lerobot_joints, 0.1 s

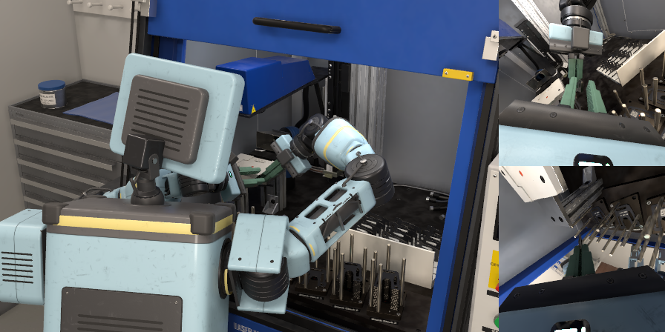R joints -42 138 67 77 -28 68 -133, 571 -172 252, 0 73 -68, -43 -62 -66, 2. L joints 98 7 -69 110 20 -67 13, 511 -159 281, 72 -65 -23, -60 -42 -68, 20. Torso joints 446. Base. Camera -1190 -467 1083, 90 17 -41, 18 -98 -2
{"right_j1.pos": -42.0, "right_j2.pos": 137.5, "right_j3.pos": 66.8, "right_j4.pos": 77.2, "right_j5.pos": -27.8, "right_j6.pos": 68.0, "right_j7.pos": -133.0, "right_grip.pos": 2, "left_j1.pos": 98.4, "left_j2.pos": 6.6, "left_j3.pos": -68.9, "left_j4.pos": 109.8, "left_j5.pos": 20.2, "left_j6.pos": -66.6, "left_j7.pos": 13.0, "left_grip.pos": 18, "t1.pos": 445.9, "forward.pos": 0.0, "left.pos": 0.0, "turn_left.pos": 0.0}

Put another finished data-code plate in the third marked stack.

{"right_j1.pos": -42.0, "right_j2.pos": 137.5, "right_j3.pos": 66.8, "right_j4.pos": 77.2, "right_j5.pos": -27.8, "right_j6.pos": 68.0, "right_j7.pos": -133.0, "right_grip.pos": 0, "left_j1.pos": 91.9, "left_j2.pos": 4.1, "left_j3.pos": -71.2, "left_j4.pos": 109.6, "left_j5.pos": -1.0, "left_j6.pos": -66.5, "left_j7.pos": 22.2, "left_grip.pos": 18, "t1.pos": 445.7, "forward.pos": -0.1, "left.pos": -0.1, "turn_left.pos": 0.0}
